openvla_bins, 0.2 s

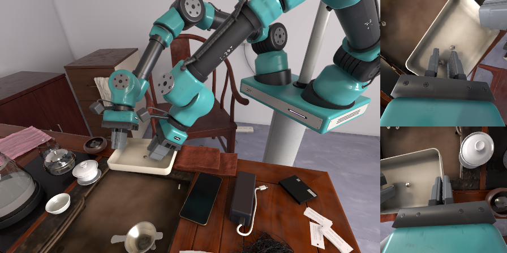R -219 57 586, -7 99 -11, -99 -5 16, 3. L -98 71 549, -58 77 27, -31 -52 80, 22. Camera 1204, -5 -83 -56

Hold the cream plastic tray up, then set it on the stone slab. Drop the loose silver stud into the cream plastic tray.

128 134 120 128 132 131 13 131 110 116 128 127 133 59
